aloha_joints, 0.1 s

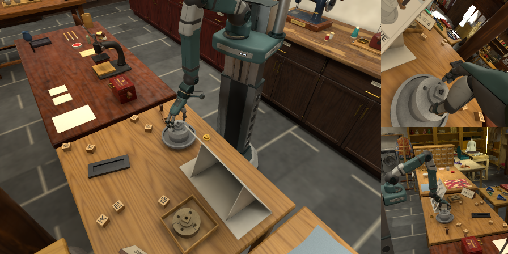R joints 5 59 122 -38 3, 518 -23 116, 1 3 -100, 99 -13 1, 68, tips 15 7 125, 21 86 126, 4 93 125. Torso joints 870. Base. Camera 1170 599 958, -55 -46 -70, -63 78 -1
[0.086, 1.023, 2.132, -0.669, 0.051, 0.71, 0.015, 0.007, 0.125, 0.021, 0.086, 0.126, 0.004, 0.093, 0.125, 0.870, 0.000, 0.000, 0.000]

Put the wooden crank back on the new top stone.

[0.125, 0.982, 2.243, -0.844, 0.038, 0.67, 0.015, 0.007, 0.125, 0.022, 0.086, 0.126, 0.004, 0.087, 0.125, 0.870, 0.000, 0.000, 0.000]
